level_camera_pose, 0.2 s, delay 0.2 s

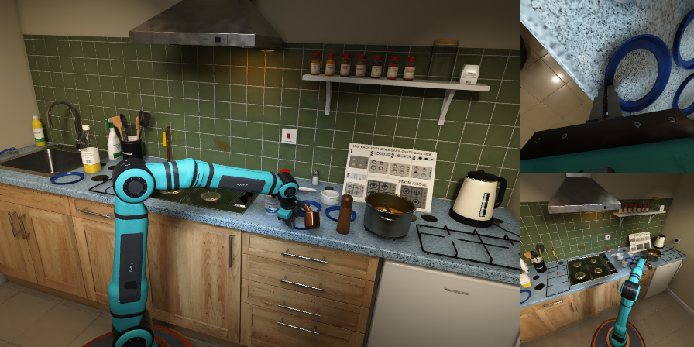R 158 702 1239, 20 94 29, 55 -35 76, 4. Base. Camera 720, 1 36 93, 100 -3 0
R540676560520594529555465576004 B500500500

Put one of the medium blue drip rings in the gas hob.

R540672559520594529555465576000
